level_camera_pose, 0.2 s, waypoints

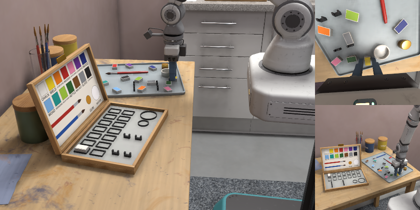R 49 537 1265, 1 100 0, 15 0 99, 26. Base. Camera 562, 0 46 89, 100 1 0
R512634566501600500515500599026 B500500500

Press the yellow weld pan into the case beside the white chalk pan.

R512635566500600500515500599025
